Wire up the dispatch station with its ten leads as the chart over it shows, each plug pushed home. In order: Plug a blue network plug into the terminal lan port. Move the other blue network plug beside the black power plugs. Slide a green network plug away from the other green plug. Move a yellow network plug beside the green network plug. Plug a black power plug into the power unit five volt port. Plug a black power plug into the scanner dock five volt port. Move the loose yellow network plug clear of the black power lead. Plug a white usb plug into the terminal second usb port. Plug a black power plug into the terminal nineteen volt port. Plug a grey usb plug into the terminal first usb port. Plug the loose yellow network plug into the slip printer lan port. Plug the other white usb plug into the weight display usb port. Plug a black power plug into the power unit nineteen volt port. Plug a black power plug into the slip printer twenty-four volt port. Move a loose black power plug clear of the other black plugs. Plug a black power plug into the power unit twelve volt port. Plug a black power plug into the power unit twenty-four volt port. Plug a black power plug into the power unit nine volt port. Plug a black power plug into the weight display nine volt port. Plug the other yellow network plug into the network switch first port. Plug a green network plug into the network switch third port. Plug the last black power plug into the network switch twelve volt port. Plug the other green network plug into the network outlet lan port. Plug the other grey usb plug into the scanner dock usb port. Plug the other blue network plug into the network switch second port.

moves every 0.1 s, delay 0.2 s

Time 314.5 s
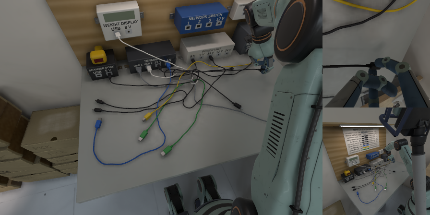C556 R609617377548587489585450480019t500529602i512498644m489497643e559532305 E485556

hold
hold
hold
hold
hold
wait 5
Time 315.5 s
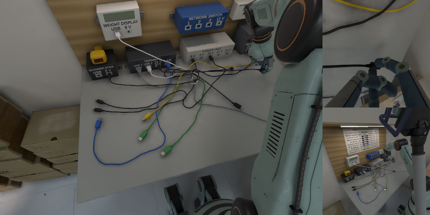C556 R609617377548587489585450480019t500529602i512498644m489497643e559532305 E485556

hold
hold
hold
hold
hold
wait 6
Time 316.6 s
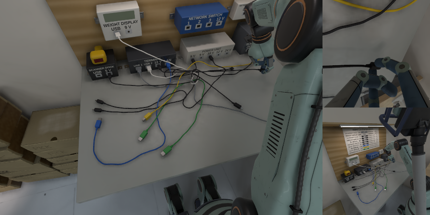C556 R609617377548587489585450480019t500529602i512498644m489497643e559532305 E485556

hold
hold
hold
hold
hold
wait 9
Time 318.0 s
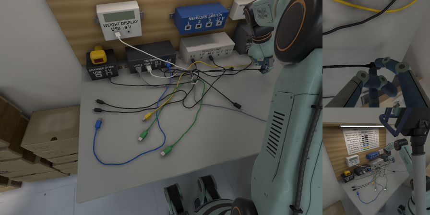C556 R609617377548587489585450480019t500529602i512498644m489498643e559532305 E485556

hold
hold
hold
hold
hold
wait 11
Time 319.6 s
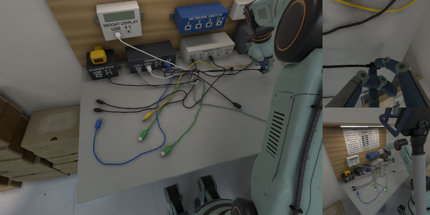C556 R609617377548587489585450480019t500529602i512498644m489498643e559532305 E485556

R492501493500497497500
R483503484499494495500
R476502471499496495500
R475502462499500496500
R479507461499505498500
R485513466499509499500
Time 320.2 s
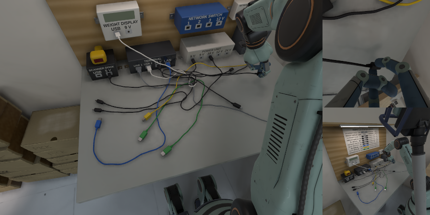C556 R603618370554584491583446485019t500529602i512498644m489498643e555527299 E485556

R490517477499508500500
R495517488500505501500
R498518495
R500516499
R500510500499500500500
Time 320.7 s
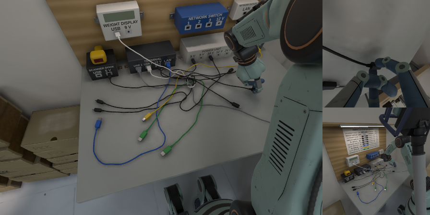C556 R596625355554583485579444477019t500529602i512499644m489498643e551523294 E485556

hold
hold
hold
Ri496502497m504502497
Ri510506499m490506499
hold
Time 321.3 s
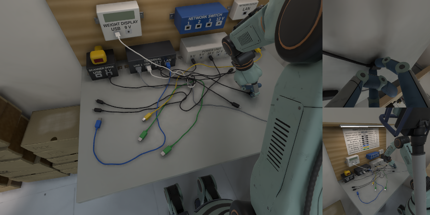C556 R595629355554583484579444477019t500529602i512499644m489498643e552524296 E485556

Ri510504498m490505498
Ri507506501m493506501
Rt500500499i500505503m499506504
Ri497504504m503505504
Ri495502503m504502503
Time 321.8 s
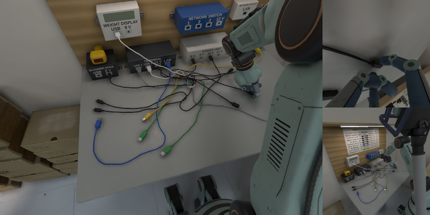C556 R595629355554583484579444477033t500529602i523505642m478505641e552524296 E485556

Rt500500501m503501502
hold
hold
Rm501500500
R500498500
R500490500i500501500
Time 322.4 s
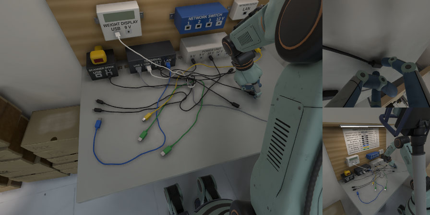C556 R595629355554583484579444477032t500529602i519510647m481510647e552524296 E485556

R499481502500499500500
R495476508500493502500
R490476516500485505500
R487482522500480506500
R485488525499477505500
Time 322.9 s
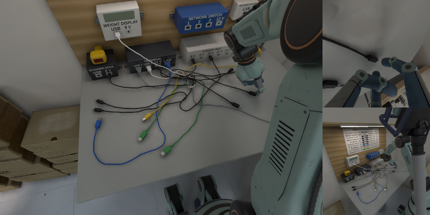C556 R595622356553583486581445480031t500529602i518511647m482510647e551522293 E485556

R485493527500476504500
R484496527501475503500
R484499526501475502500
R484501527501475501500
R485503526501476500500
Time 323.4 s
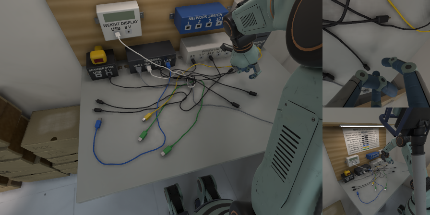C556 R586616370548588507586452517031t500529602i518511647m482510647e550520289 E485556

R487504523502479499500
R490503517502484499500
R493503512501489499500
R496502506501494500500
hold
